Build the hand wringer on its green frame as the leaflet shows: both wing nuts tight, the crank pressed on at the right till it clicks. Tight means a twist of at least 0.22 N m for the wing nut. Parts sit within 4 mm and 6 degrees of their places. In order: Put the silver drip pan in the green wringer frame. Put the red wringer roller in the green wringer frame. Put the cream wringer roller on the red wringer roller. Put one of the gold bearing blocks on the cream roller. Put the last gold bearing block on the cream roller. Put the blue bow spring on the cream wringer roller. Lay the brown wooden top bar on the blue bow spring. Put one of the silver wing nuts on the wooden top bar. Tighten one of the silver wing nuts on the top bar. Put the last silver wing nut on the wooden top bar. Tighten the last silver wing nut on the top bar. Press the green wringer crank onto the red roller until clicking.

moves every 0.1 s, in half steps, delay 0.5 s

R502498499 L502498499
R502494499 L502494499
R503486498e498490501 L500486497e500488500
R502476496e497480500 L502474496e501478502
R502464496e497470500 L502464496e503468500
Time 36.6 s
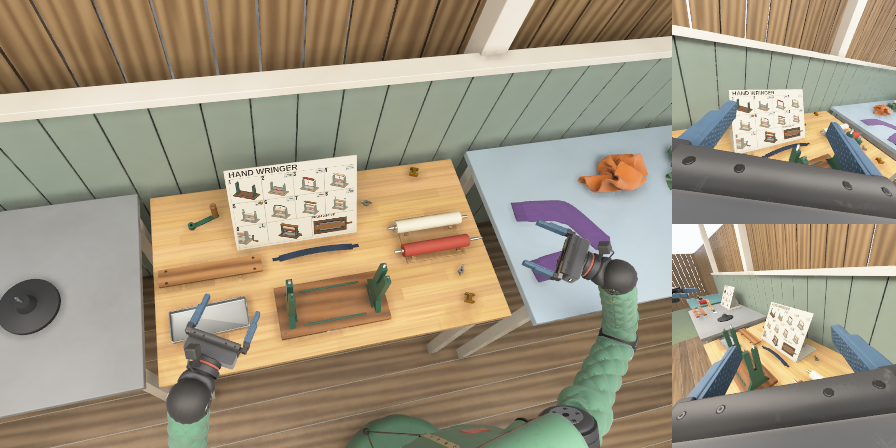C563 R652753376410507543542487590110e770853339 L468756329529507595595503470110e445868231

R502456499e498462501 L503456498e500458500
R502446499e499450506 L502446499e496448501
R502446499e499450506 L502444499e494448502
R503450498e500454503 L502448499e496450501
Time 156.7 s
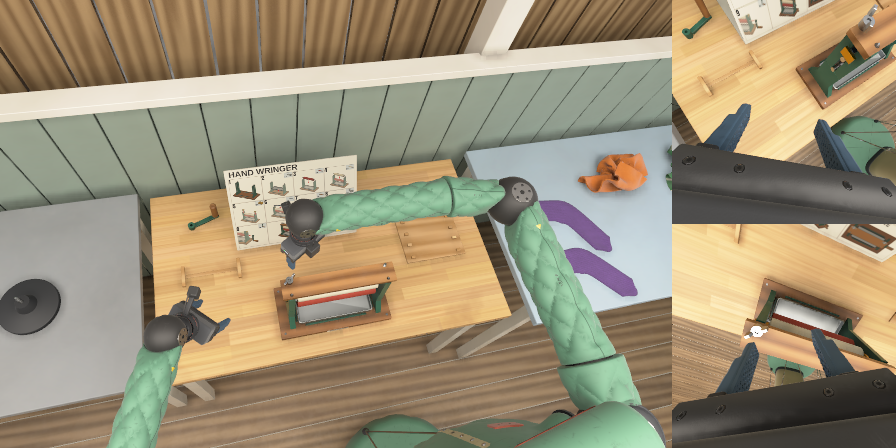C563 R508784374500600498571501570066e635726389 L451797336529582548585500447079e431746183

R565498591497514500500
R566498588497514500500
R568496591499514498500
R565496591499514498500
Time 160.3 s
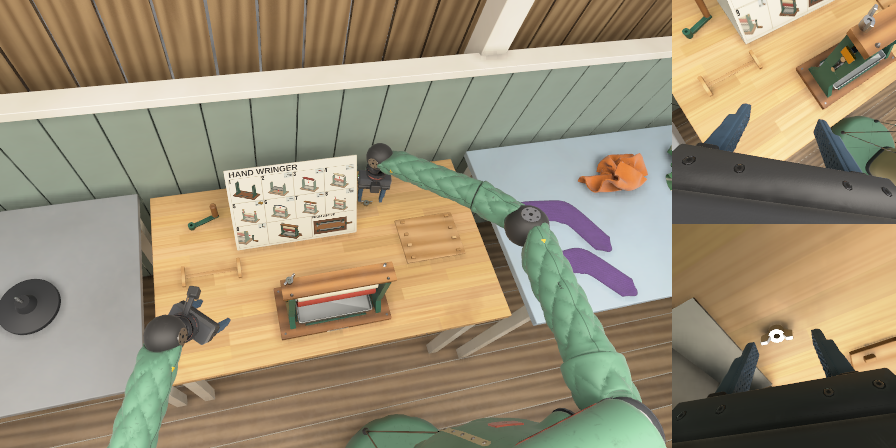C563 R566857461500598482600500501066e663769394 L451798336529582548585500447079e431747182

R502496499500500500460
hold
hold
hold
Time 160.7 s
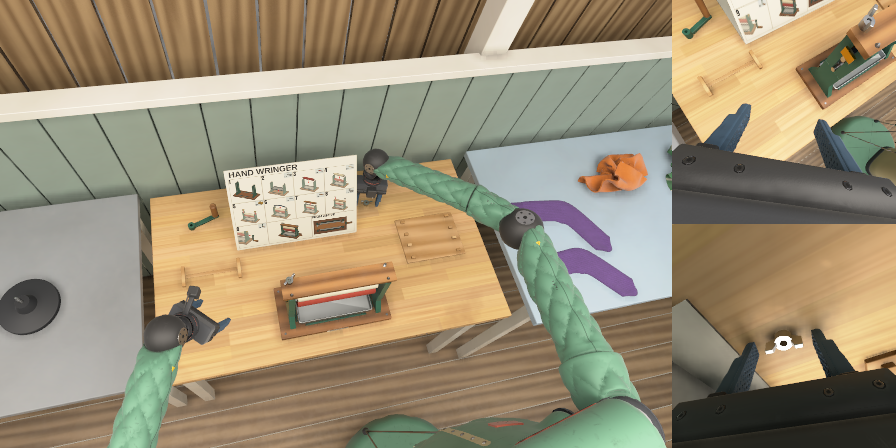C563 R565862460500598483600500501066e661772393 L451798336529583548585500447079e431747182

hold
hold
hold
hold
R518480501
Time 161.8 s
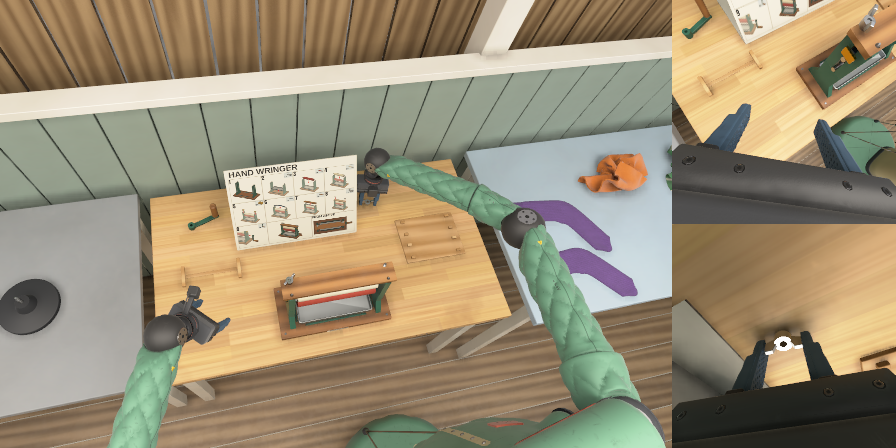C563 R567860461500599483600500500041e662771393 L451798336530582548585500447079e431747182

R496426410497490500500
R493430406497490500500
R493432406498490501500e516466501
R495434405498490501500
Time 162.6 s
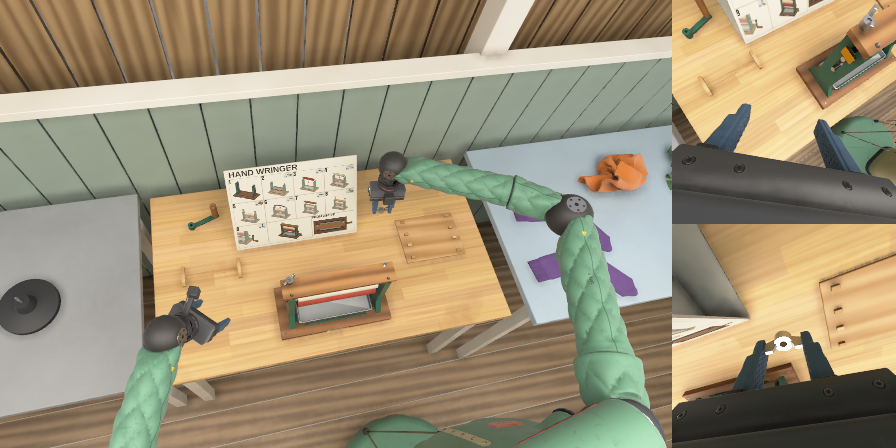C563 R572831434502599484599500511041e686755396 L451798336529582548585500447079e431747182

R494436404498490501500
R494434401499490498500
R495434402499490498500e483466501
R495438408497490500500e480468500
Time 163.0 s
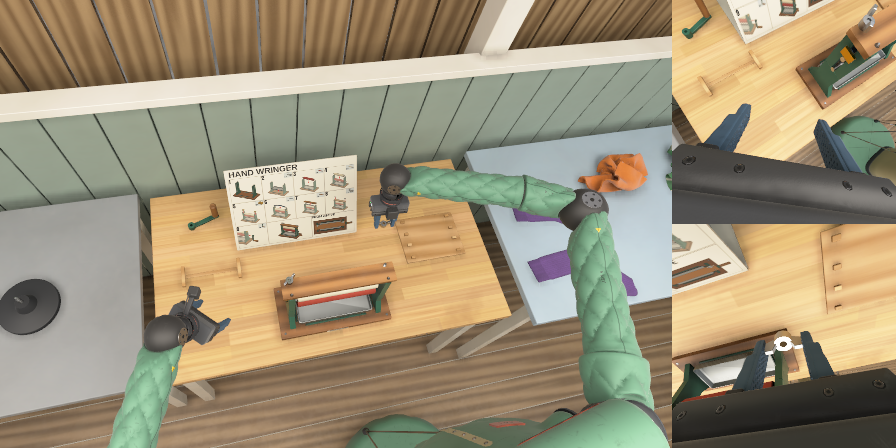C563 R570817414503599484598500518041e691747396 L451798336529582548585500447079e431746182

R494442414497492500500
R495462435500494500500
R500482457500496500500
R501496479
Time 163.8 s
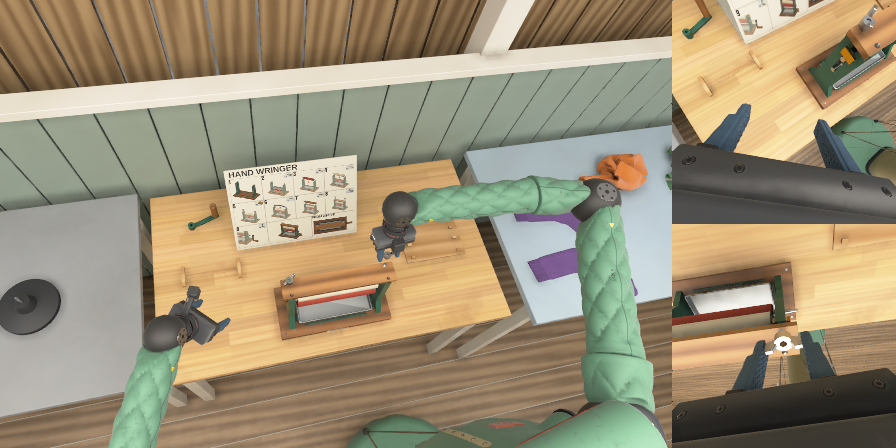C563 R567795378505599484595500531041e691733395 L451797336529582548585500447079e431747183

R504516492501500502500
R504520492
R504516495
R503510498
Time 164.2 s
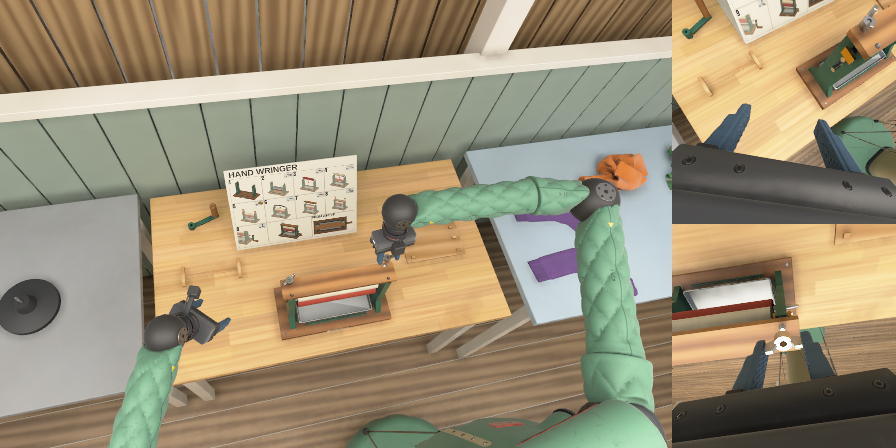C563 R567795377506598484595500531041e690733395 L451798336529583548585500447079e431747183

hold
hold
hold
R502498499
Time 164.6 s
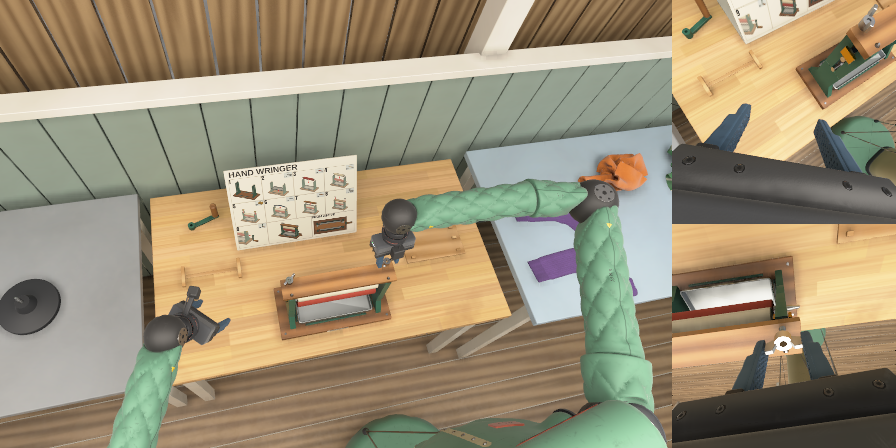C563 R567798376505599484595500531041e691735395 L451797336529582548585500447079e431747183

R502502499
R502506499
R502506499
R502506499
R503504498
R503504498
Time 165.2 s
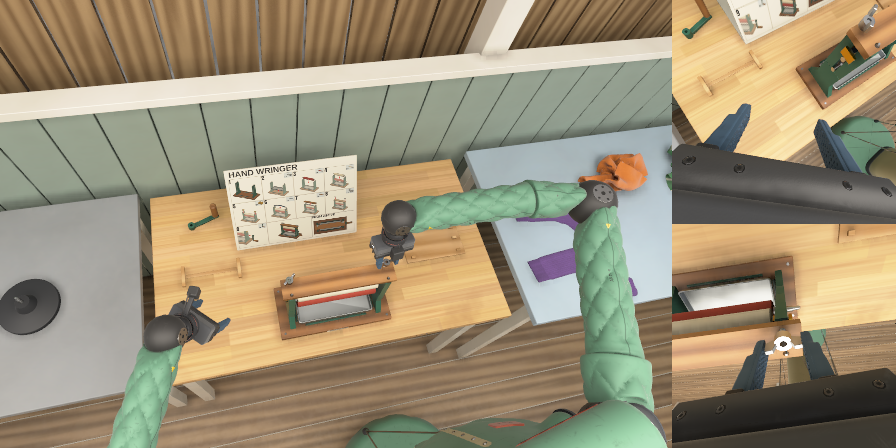C563 R567800376505599484595500531041e691736396 L451797336529582548585500447079e431747183

R502500499501500502500
hold
hold
R502500499501514502500
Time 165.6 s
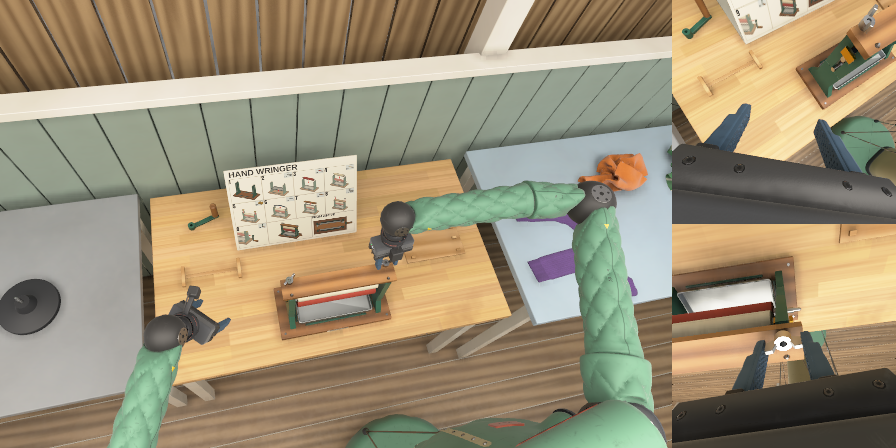C563 R567801376505599484595500531041e690737396 L451798336529583548585500447079e431747183

R500500497501528502500
R502500499501536502500
R502500499501536502500
R502500499500536500500
R502500499500536500500
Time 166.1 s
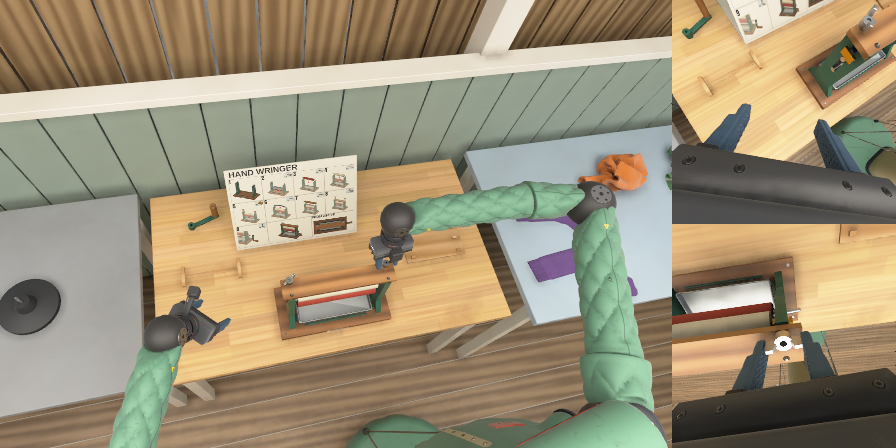C563 R567802376505599484595500531041e690737396 L451797336529582548585500447079e431747183

R503500498501538502500e504496499
R503500498500538500500
R503500498500536500500
R503500498500536500500
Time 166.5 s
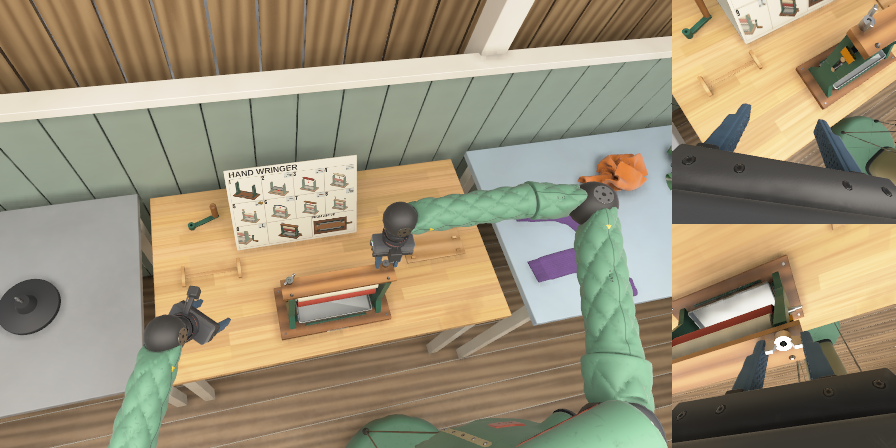C563 R567802376501599484600500508041e692737395 L451798336529582548585500447079e431747183

R503500498500536500500
R503500498500534500519
R503500498500522500500
hold
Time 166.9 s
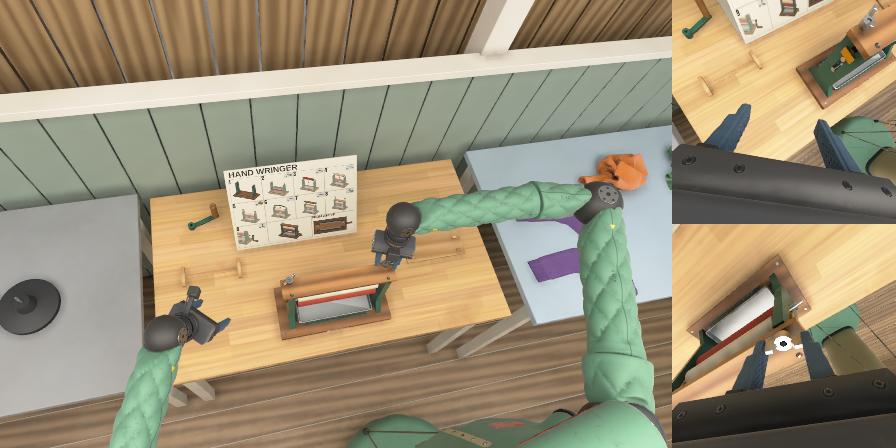C563 R567802376497599484598500481041e694736395 L451798336529582548585500447079e431747183

hold
R503496498502500499500
R504496499509500495500
R503498500517500492500
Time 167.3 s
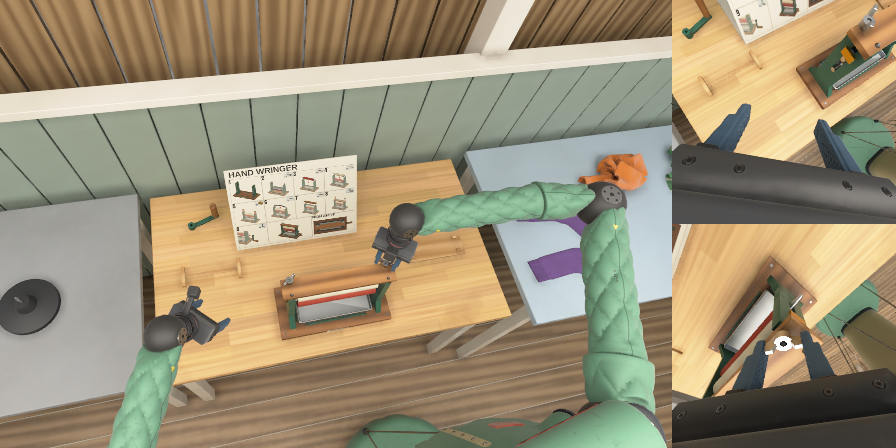C563 R567802376493599485590500457047e696736395 L451798336529582548585500447079e431747183

R503498500518500491500
R505496504518500491500
R513488520
R515482536
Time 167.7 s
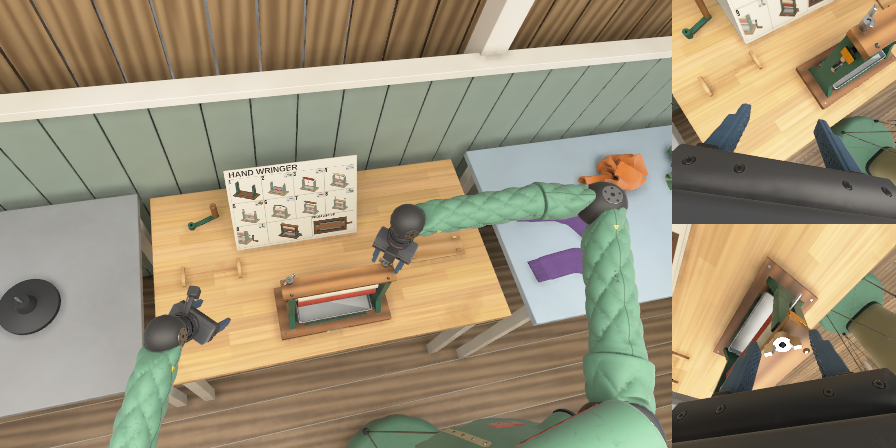C563 R567802376493599486589500454060e696735395 L451797336529583548585500447079e431747183

R499484538
R476492524500498500500
R475498491502492499500
R489498463502484499500
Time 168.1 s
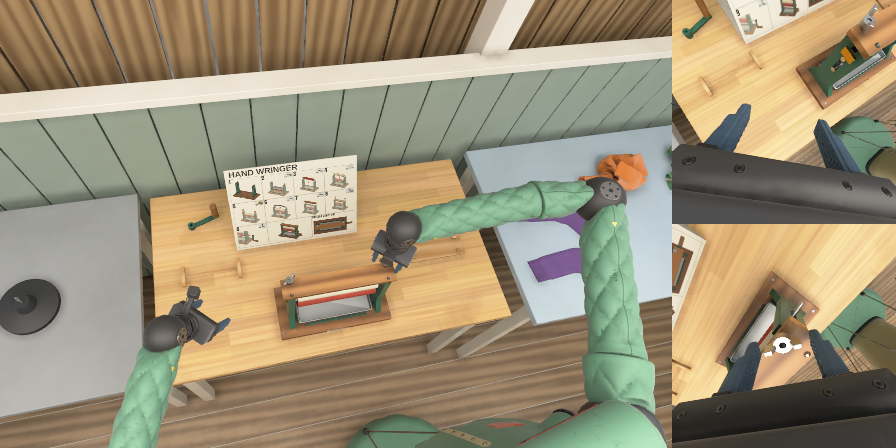C563 R567802376499600498589500454060e692730395 L451798336529582548585500447079e431747183

R495496454501480502500
R486496455501480502500e467500503
R473496465500480500500e452502504
R464498477500480500500e447504503
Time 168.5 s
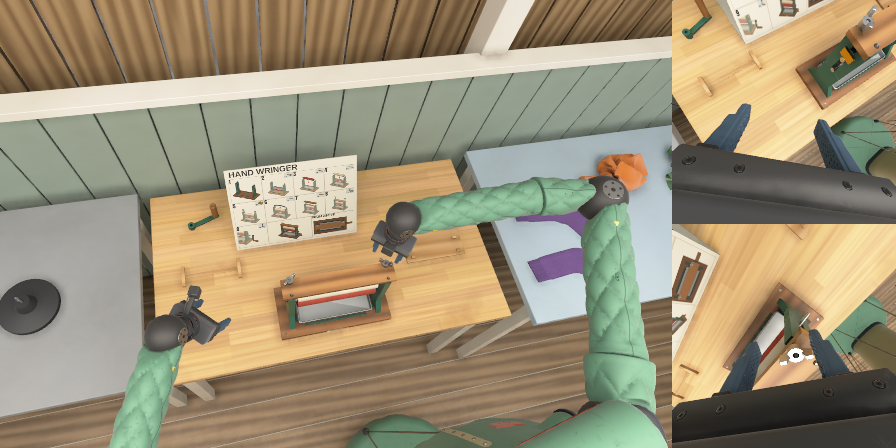C563 R566800383500600499589500454060e691729395 L451797336529583548585501447079e431747183

R462500494498480501500
R466498508498482501500
R474496522500480500500
R486496528501480502500
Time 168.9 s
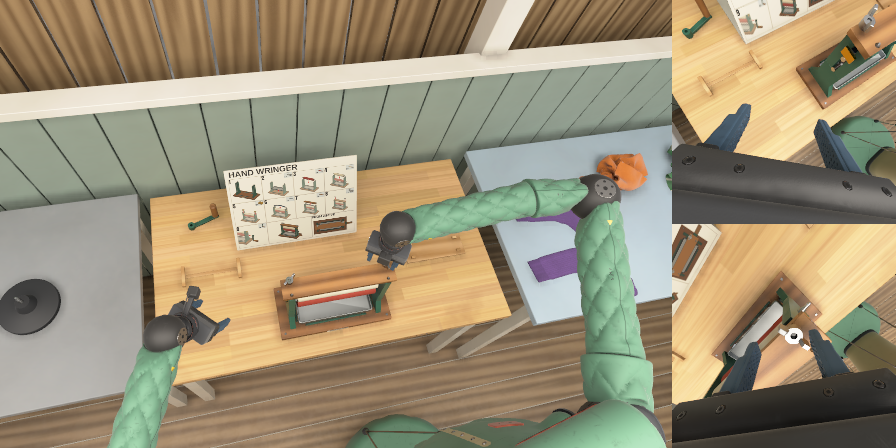C563 R563800375500600500594500466060e687728395 L451797336529582548585500447079e431747182

R503498530501480502500
R518498529500480500500
R532498521500480500500
R537498509501480502500
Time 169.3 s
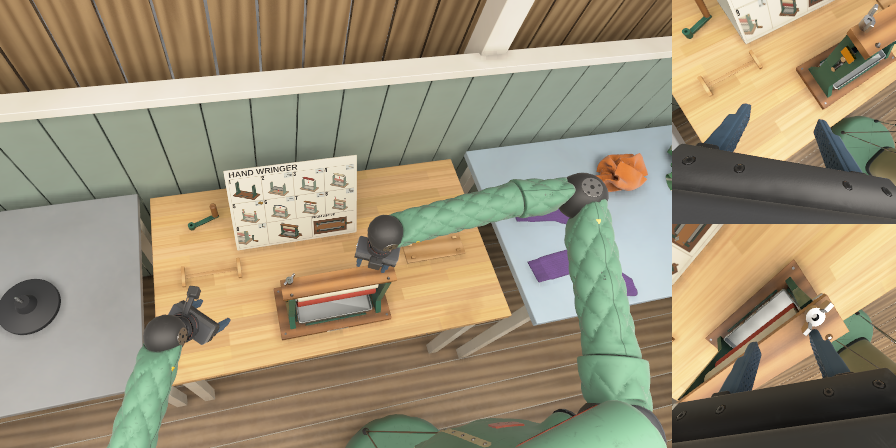C563 R555800374500600500598500480060e679729396 L451798336529582548585500447079e431747183

R541498494501480502500
R542498483500480500500
R534498466499480498500
R521498456499480498500
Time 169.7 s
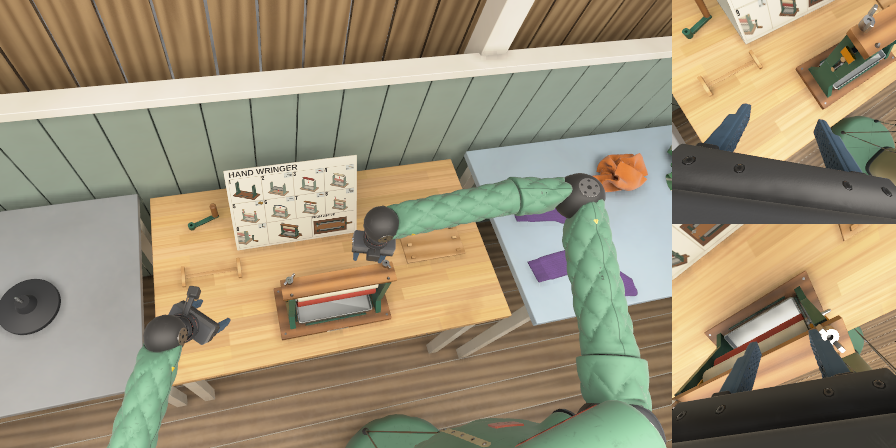C563 R554800380500600500600500495060e679730396 L451797336529582548585500447079e431747183

R503498452500480500500
R490498455500480500500e468496502
R477498464500480500500e456496501
R470498475500482500500e454504503
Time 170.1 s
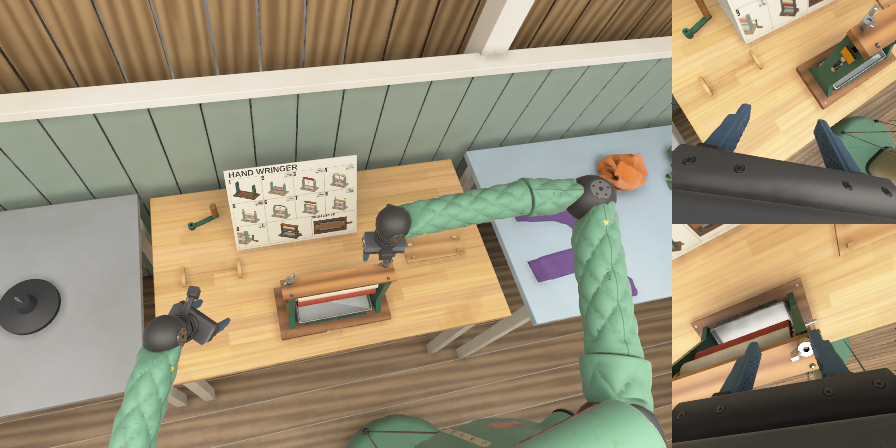C563 R562800380499600500600501510060e687730395 L451798336529582548585500447079e431747183

R466498488500480500500
R467498503500480500500
R476498518500480500500
R488498527498480501500
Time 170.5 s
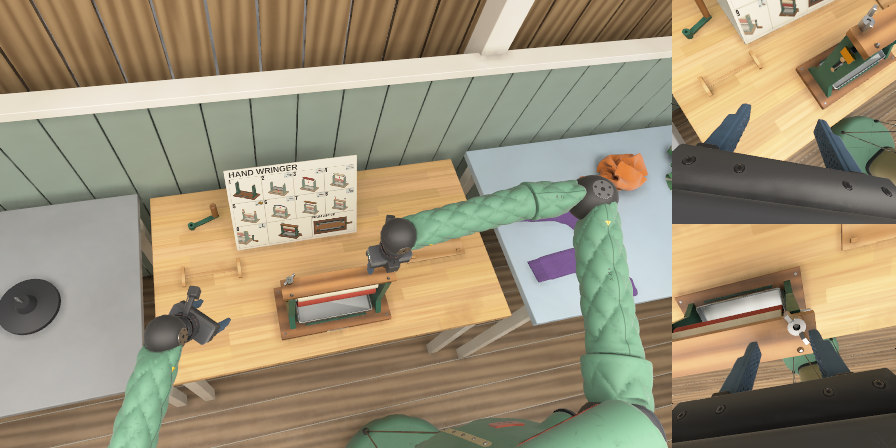C563 R563800371500600500597500525060e686730395 L451797336529582548585500447079e431747183

R502496532500480503500
R516496531501480502500
R530496525501480502500
R538498513500482500500
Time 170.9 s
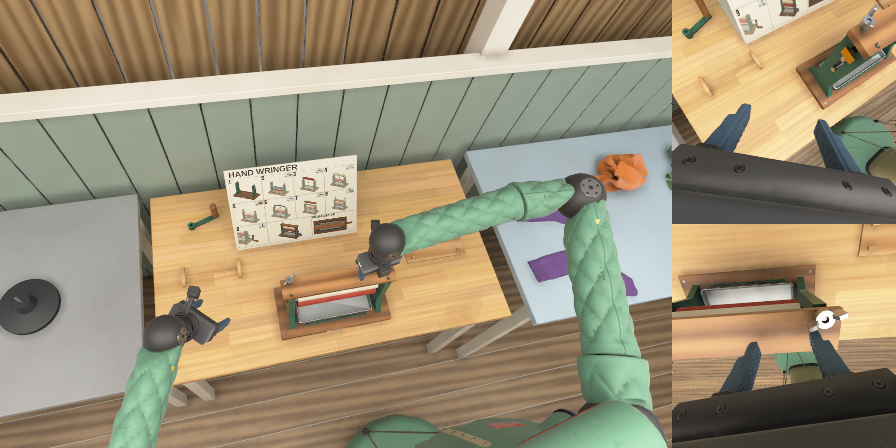C563 R556800368500600500592500538060e678730396 L451798336529582548585500447079e431747183

R544498499500482500500
R546498485500480500500
R538498471502480499500
R528496461502480499500
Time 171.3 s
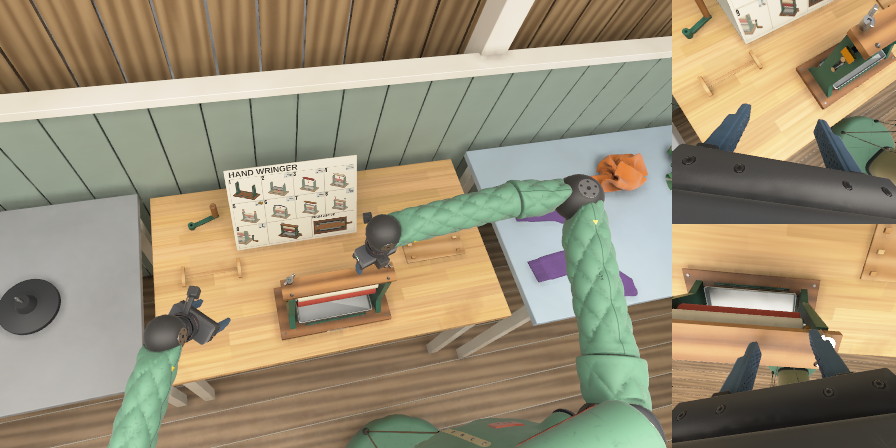C563 R555800375500600500585500552060e680731396 L451798336529583548585500447079e431747183

R511496456500480500500
R499498456500480500500
R483498462499480498500
R474498472499482498500e458500505
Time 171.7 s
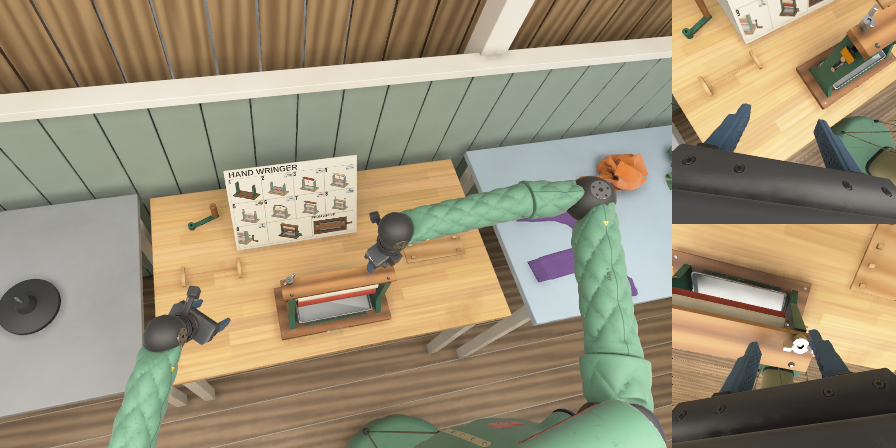C563 R563801375499600500577501564060e688732395 L451798336529582548585500447079e431747183

R469498489500482500500e460500503
R468496502500480500500
R477498516498478501500
R485496527500480503500
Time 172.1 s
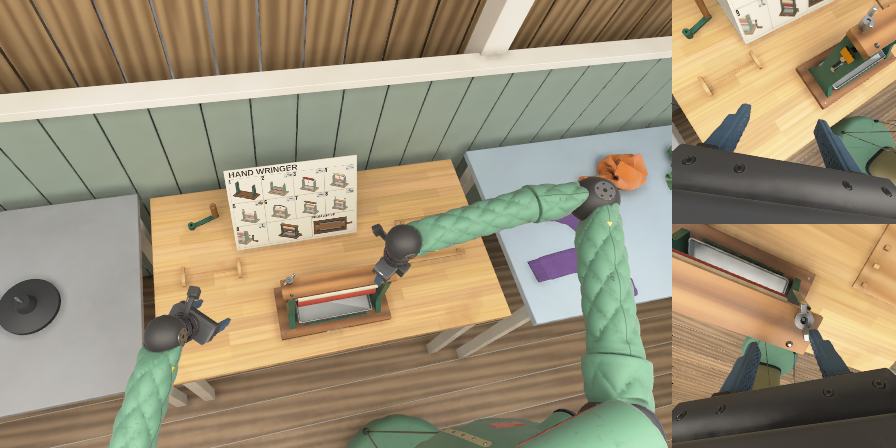C563 R566801367500600501567500575060e688732395 L451797336529582548585500447079e431747183

R501498534501480502500
R514498535500480500500
R529498528500480500500
R539498521501480502500
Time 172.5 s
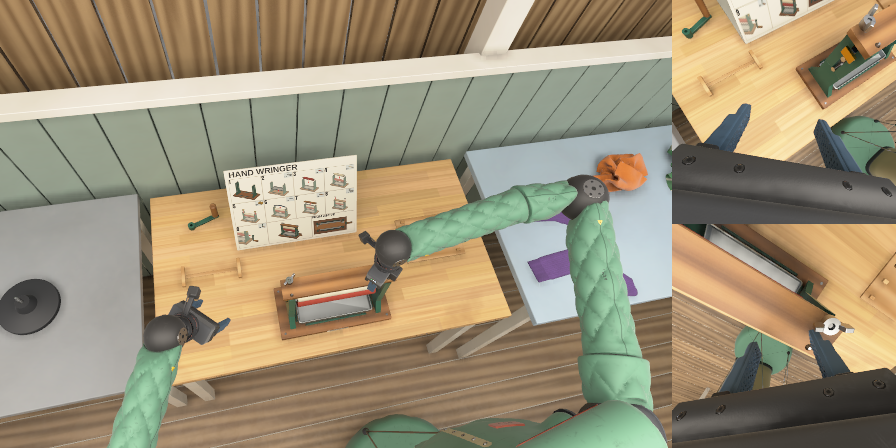C563 R560801364501600500555499583060e681731396 L451798336529583548585500447079e431746183

R546498507501480502500
R549498495500480500500
R543498477502480499500
R534498466502480499500
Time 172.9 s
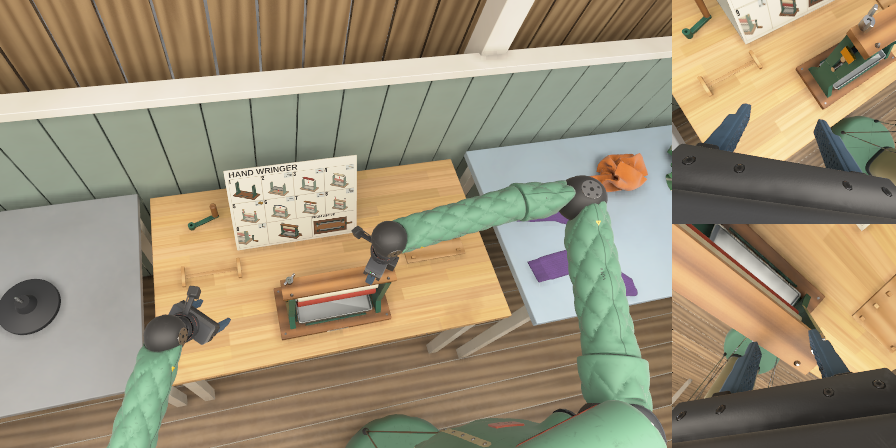C563 R559801370500600500542500591059e682732396 L451797336529582548585500447079e431746183

R518498458500480500500e494496499
R504498459500482500500e481500502
R489498463499482498500e468504504
R478496472497480500500
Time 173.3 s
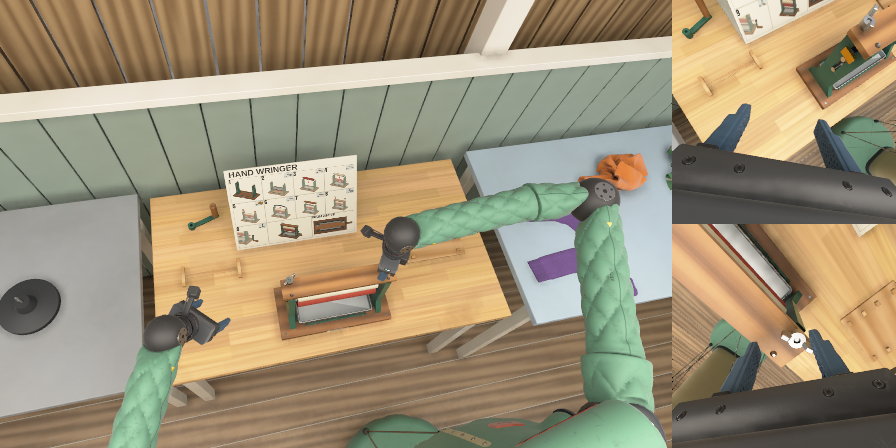C563 R567801373499600500528500596060e691733395 L451798336529583548585500447079e431746183

R471498485498480501500
R470496500500480500500
R474498515500480500500
R482498526500482500500
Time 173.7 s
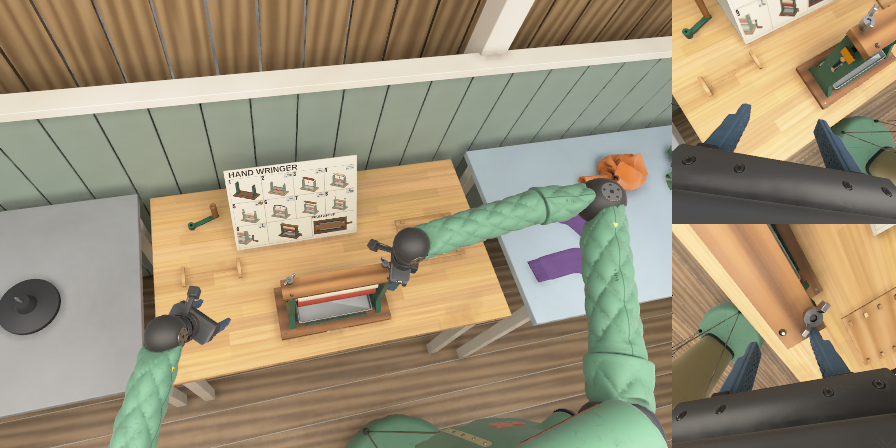C563 R571801365500600501514499599060e693732395 L451797336529582548585500447079e431747183

R492498519501488502500
hold
hold
R503498500500500500500
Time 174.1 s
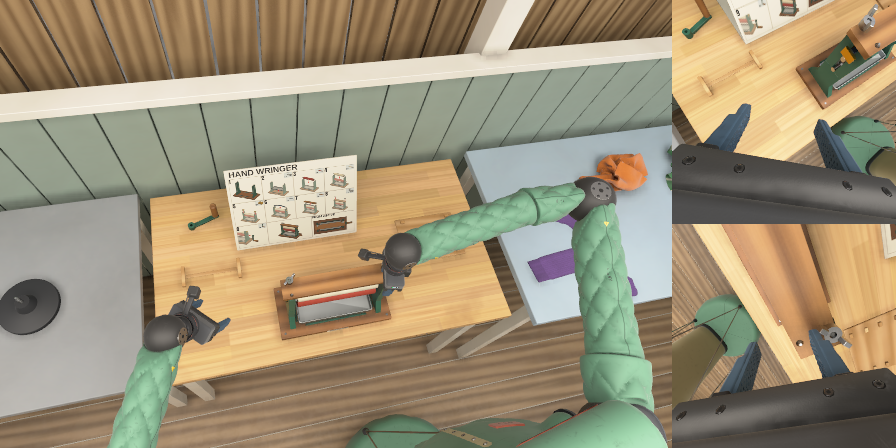C563 R565801362500600500499500600060e686733396 L451798336529583548585500447079e431746183

R504498502500498500500
R506498518500492500500
R510498535500484500500
R521498547500480500500
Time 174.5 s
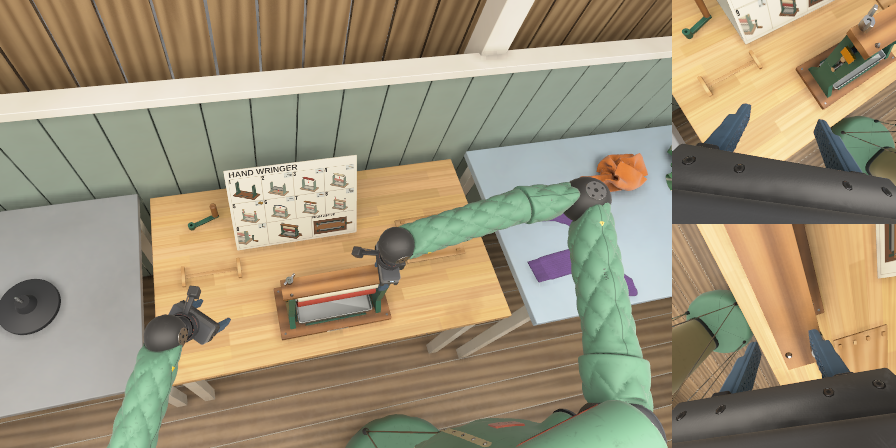C563 R562801366500600500490500600060e685733396 L451797336529583548585500447079e431746183

R531498547500482500500
R525498529501490502500
R512496509501496502500
R503496498
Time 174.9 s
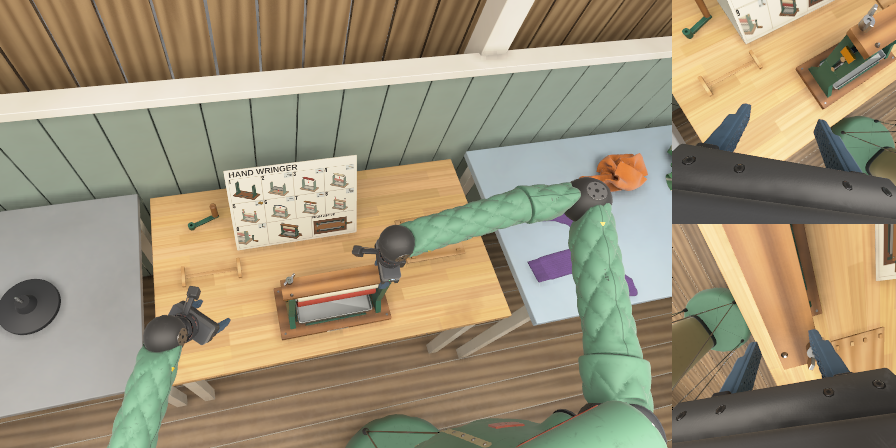C563 R563801368500600500486500599059e685733396 L451797336529582548585500447079e431746183

hold
hold
hold
R504500499500510500500
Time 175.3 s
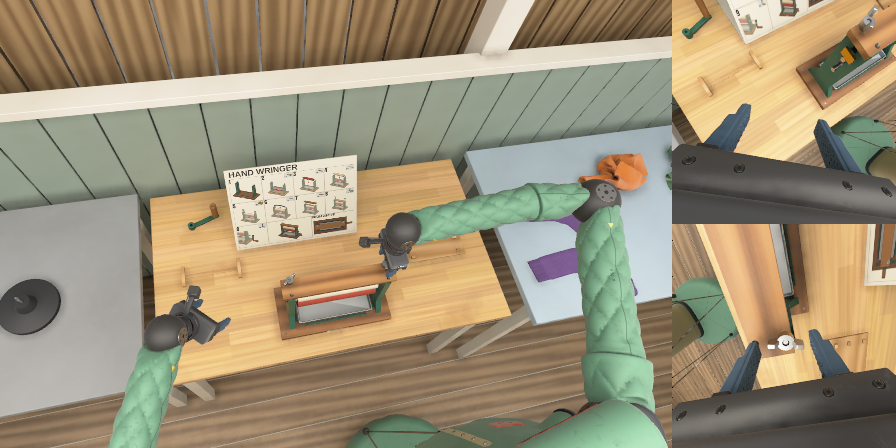C563 R567801376500600500476500597060e692734395 L451797336529583548585500447079e431746183

R503502500500520500500
R503504500500526500500e488502501
R503504500500528500500
R503502500500524500500
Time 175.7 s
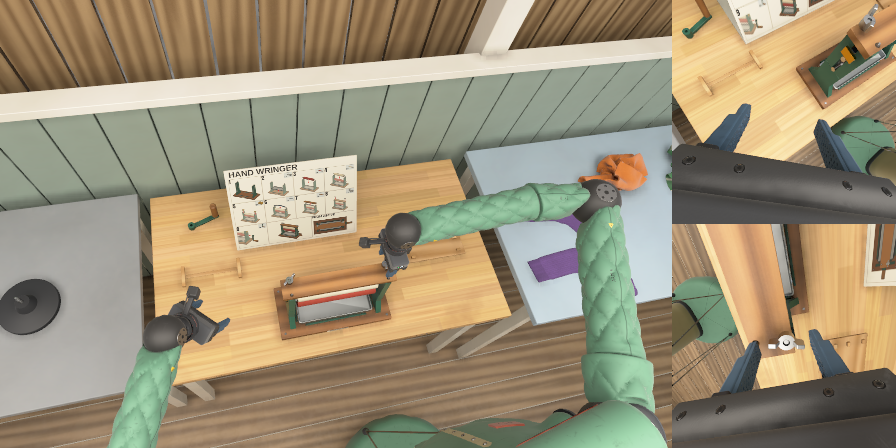C563 R567801376500600500475500597060e692734395 L451798336529582548585500447079e431746183

R503502500500520500500
R503500500500512500500
hold
hold
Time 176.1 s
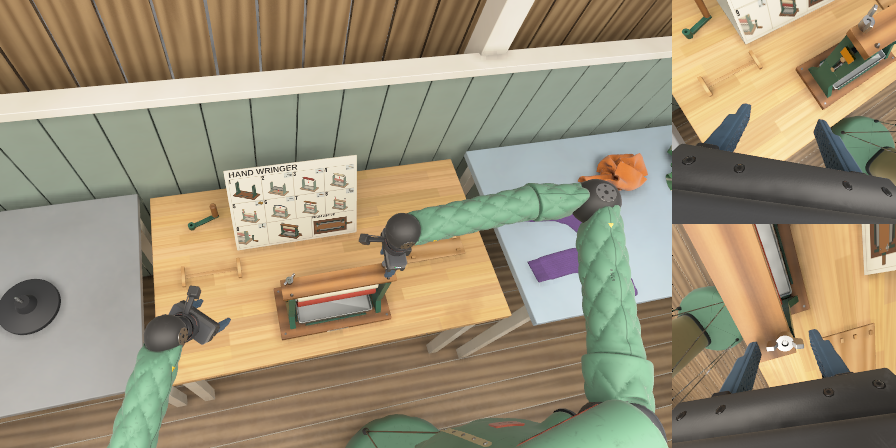C563 R567802376500600500490500600060e692734395 L451797336529583548585500447079e431746183

R502496499500500500468
hold
hold
R504498499
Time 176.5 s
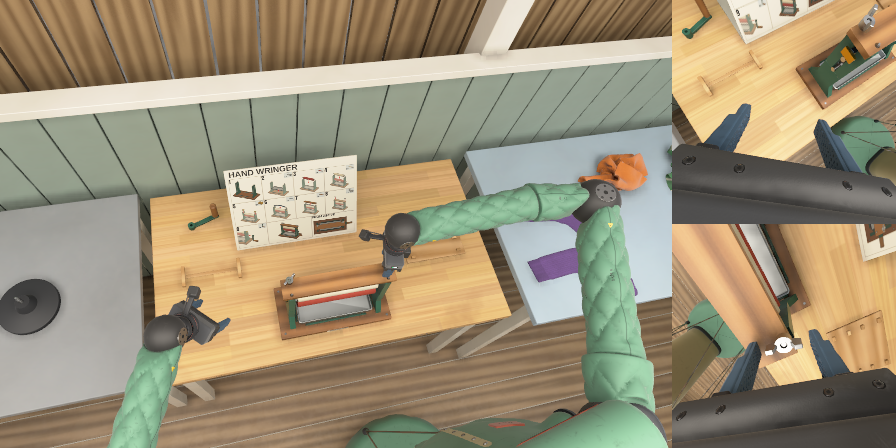C563 R567803377500600500502500600060e692734395 L451798336529583548585500447079e431746183

hold
hold
R504498499500544500500
R504498499500588500500e490496500
R504498499500606500500
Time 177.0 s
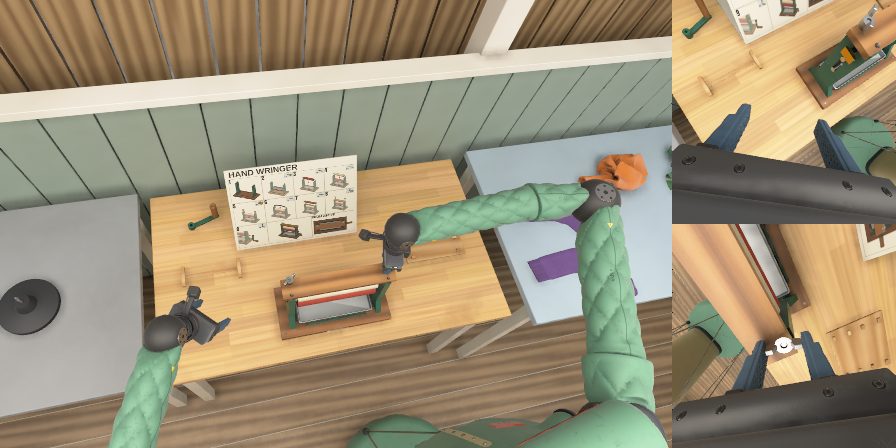C563 R567803377500600500502500600041e692734395 L451797336529582548585500447079e431746183

R504498499500608500500
R504498499500598500500
R504498499500584500500
R504498499500562500500e488498501
R504498499500542500500
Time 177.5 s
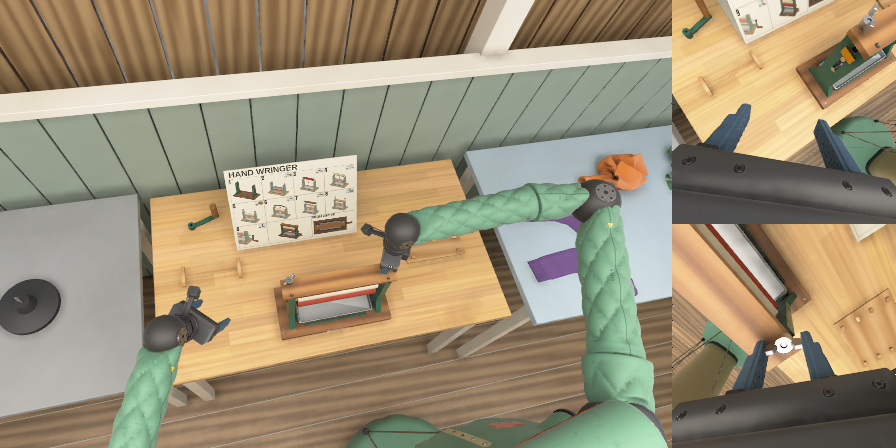C563 R567803377500600500532500595041e692734395 L451798336529582548585500447079e431746183

R504498499500532500500
R504498499500530500500
R504498499500532500500
R504498499500530500500
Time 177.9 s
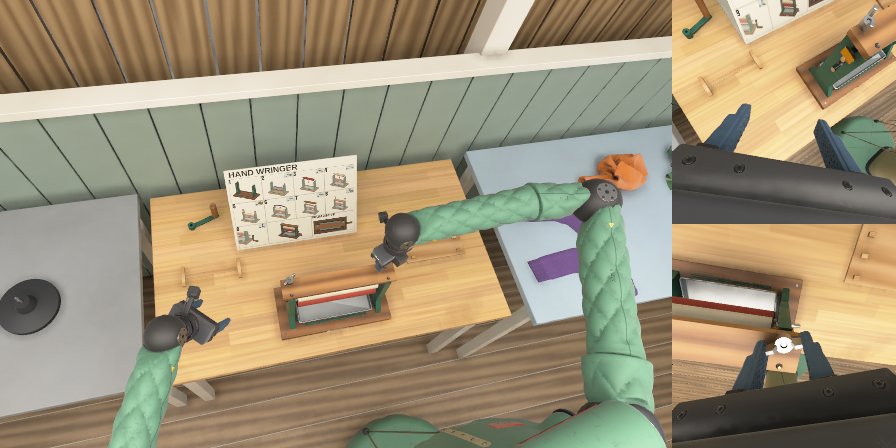C563 R567803377500600499586500550041e692733395 L451797336529582548585500447079e431747183

R504498499500524500500
R504498499500516500500
R504498499500512500500
R503498498500498500500
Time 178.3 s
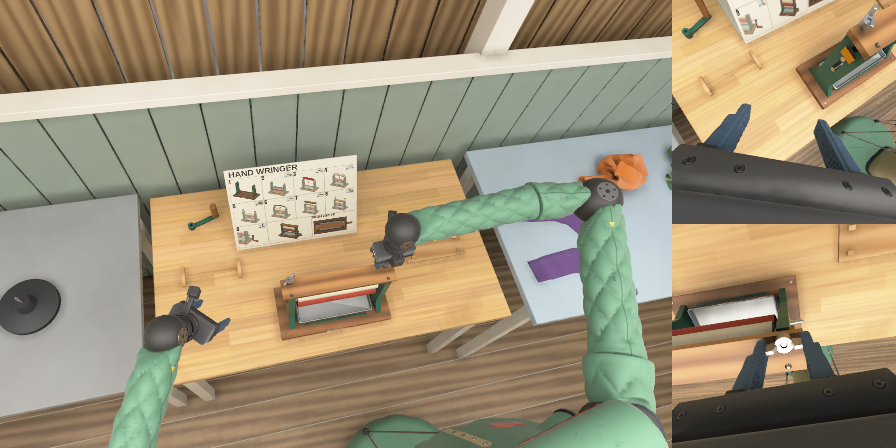C563 R567803377500600500597500526041e692732395 L451798336529583548585500447079e431746183

hold
hold
hold
R503498498500500500500
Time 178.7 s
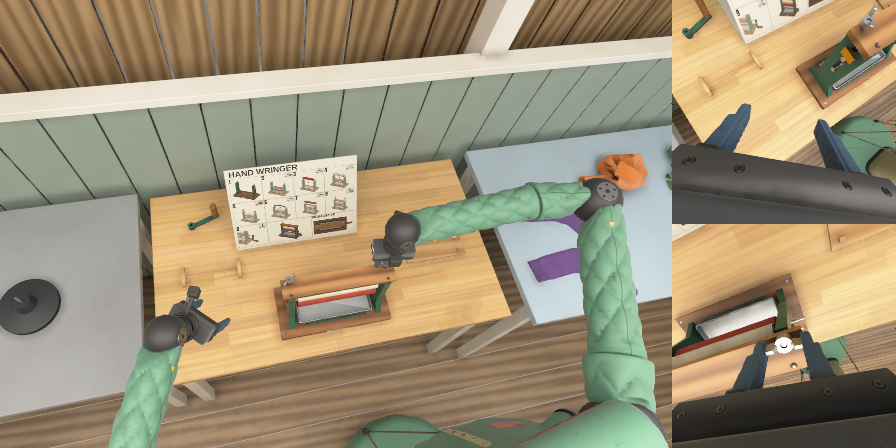C563 R567803377500600500600500509041e692732395 L451798336529583548585500447079e431746183

R503498498500502500500
R503498498500514500500
R503498498500530500500
R503498498500526500500
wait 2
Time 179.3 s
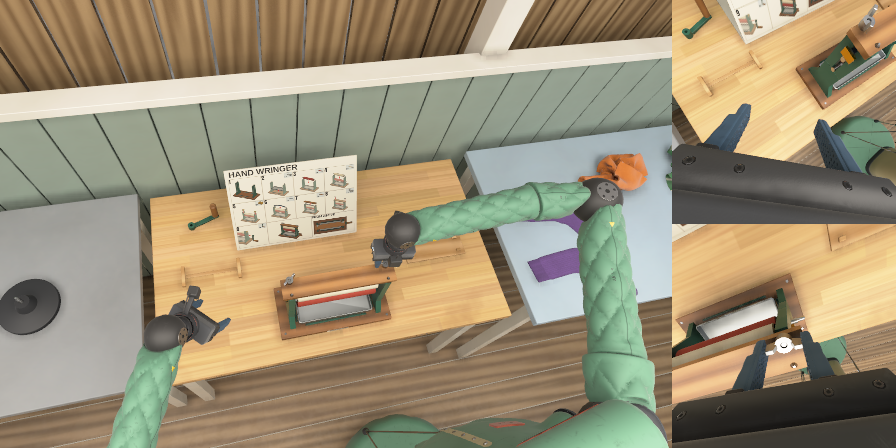C563 R567803377500600500600500510041e692733395 L451798336529583548585500447079e431746183

R503498498500502500521
hold
hold
hold
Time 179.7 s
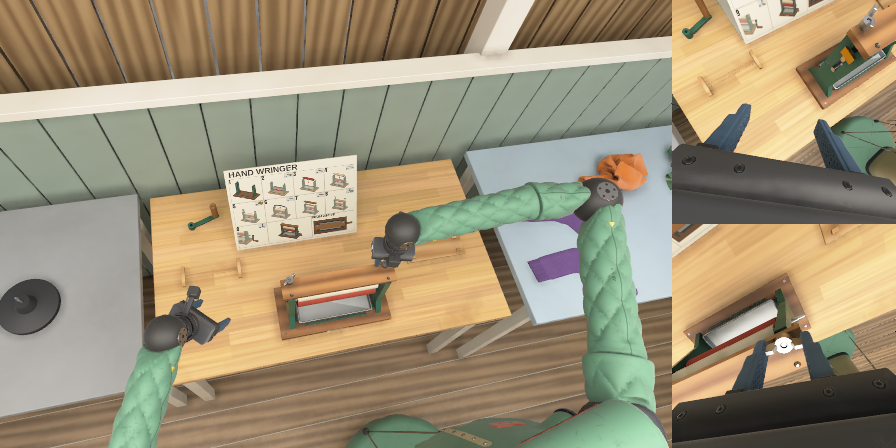C563 R567803377500600500600500497041e692733395 L451798336529583548585500447079e431746183

R503494500
R502478499
R502456499
R502434499
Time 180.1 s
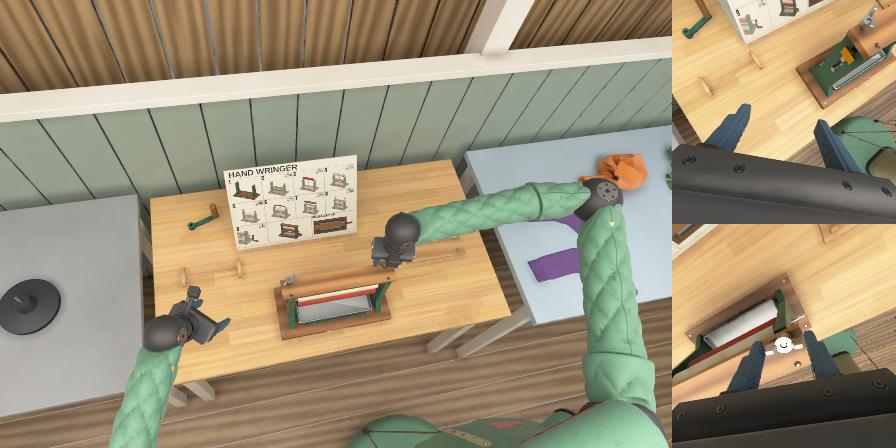C563 R567803377500600500600500496060e692733395 L451798336529582548585500447079e431746183

R503422498
R503432498
R502446499e493476498
R503472500e492486499
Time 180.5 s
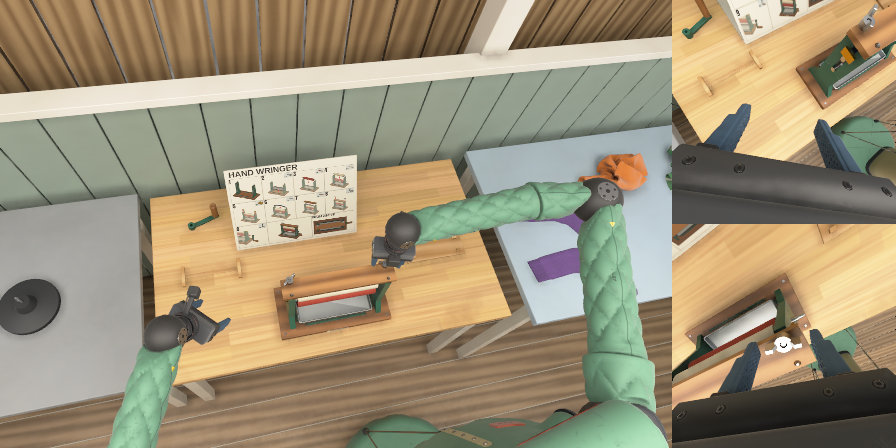C563 R567802377500600500600500495062e692732395 L451798336529583548585500447079e431746183

R503488500
hold
hold
hold
